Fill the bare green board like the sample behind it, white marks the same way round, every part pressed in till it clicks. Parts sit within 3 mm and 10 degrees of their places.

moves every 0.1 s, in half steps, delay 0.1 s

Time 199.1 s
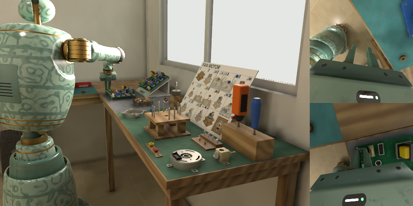C514 R415591714489594531594500534013e445526631 L327578683500600500551500586032e257524667

R499528497
R501526498498500499500
R501512498
R501498498
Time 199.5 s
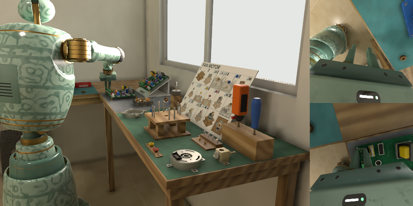C514 R415591714489594531594500534013e445526631 L327578683500600500551500586032e257524667

R501494498
hold
hold
hold
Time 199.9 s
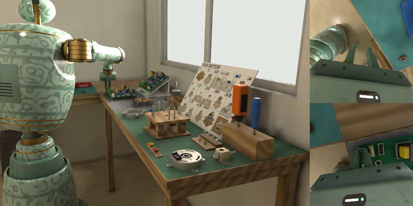C514 R415591714489595530594500534013e445526631 L327578683500600500551500586032e256524667

R501494498500500500510
hold
R500492496
R499472488496500498500
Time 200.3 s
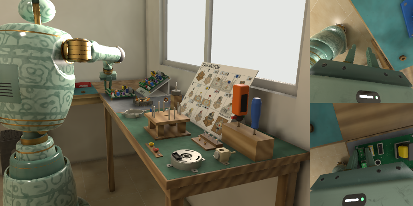C514 R415591714489595530594500534023e446525631 L328578683500600500551500586032e257524667

R498448475493502497500
R497442441481506493500
R494454409471508491500
R495474416473508492500
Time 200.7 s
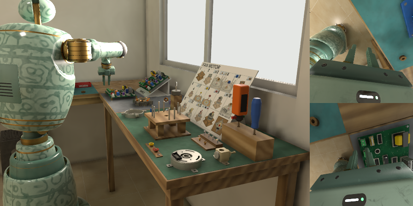C514 R414580702494598519595500531023e451515629 L327578683500600500551500586032e257524667

R498490439480506495500
R497500468488504497500
R499500488
hold
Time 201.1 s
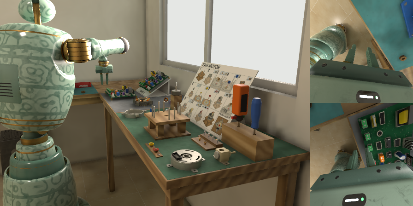C514 R414579694498599510596499528023e452512628 L328578683500600500551500586032e257524667

hold
B500500499
B500496492
B500490480
B499484465
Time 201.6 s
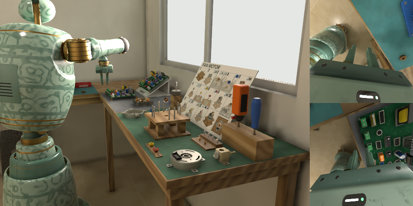C514 R416579693498600510597499526023e456512624 L330578683501600500552500585032e261524669

B499478452
B498472442
B498469435
B498467430
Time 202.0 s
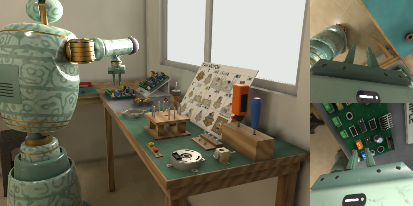C514 R446579676499600510599500511023e476512600 L359578680500600500565500576032e292524677

B497466428
B497467430
B498470435
B499473443
